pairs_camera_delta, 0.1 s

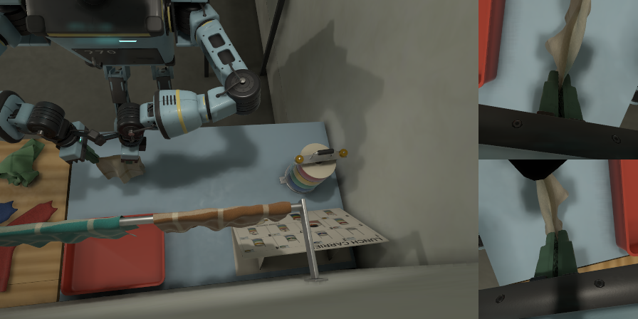R -453 -3 949, 17 47 87, 13 86 -49, 2. L -354 -1 979, -32 50 80, -14 -86 48, 3. Base. Camera 1106, 10 -36 -93

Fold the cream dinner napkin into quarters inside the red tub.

R: position x=+4 y=+7 z=-18 rotation rx=-7.0 ry=+0.5 rz=-0.4 grip=-2 | L: position x=+4 y=+9 z=-20 rotation rx=-6.9 ry=+0.8 rz=-1.1 grip=-3 | base forward=+0 left=+0 turn_left=+0.0
